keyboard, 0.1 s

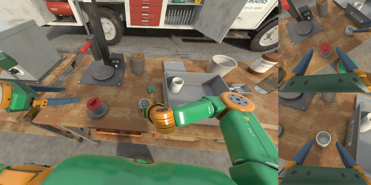R 44 407 236, -9 77 64, 99 -1 15, 80. L -262 277 205, 33 76 56, 86 1 -51, 80. Camera 491, 0 79 61, 100 0 0

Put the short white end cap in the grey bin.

-
